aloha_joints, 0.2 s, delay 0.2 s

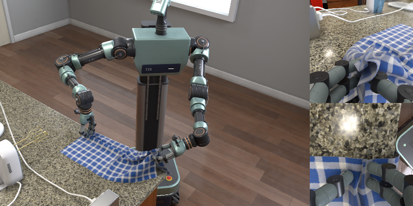R joints -11 73 116 71 -87 -115, 378 -436 932, -1 1 -100, -77 64 1, 16, tips 0 -20 145, 12 15 146, -12 13 146. L joints 56 -13 31 61 -74 4, 675 -117 1007, 8 -92 -37, -100 -9 0, 0, tips 0 10 146, 12 -7 148, -12 -5 147. Torso joints 739. Camera 1742 -362 2061, -81 17 -56, 17 98 6
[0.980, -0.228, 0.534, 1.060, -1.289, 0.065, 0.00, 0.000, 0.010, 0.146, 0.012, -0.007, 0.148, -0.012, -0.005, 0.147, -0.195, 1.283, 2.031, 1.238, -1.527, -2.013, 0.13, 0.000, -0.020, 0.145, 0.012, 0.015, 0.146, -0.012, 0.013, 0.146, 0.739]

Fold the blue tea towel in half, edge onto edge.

[0.981, -0.228, 0.532, 1.060, -1.288, 0.065, 0.00, 0.000, -0.007, 0.139, 0.012, 0.008, 0.142, -0.012, 0.007, 0.141, -0.195, 1.274, 2.027, 1.234, -1.531, -2.018, 0.00, 0.000, -0.013, 0.146, 0.012, 0.009, 0.146, -0.012, 0.006, 0.146, 0.739]
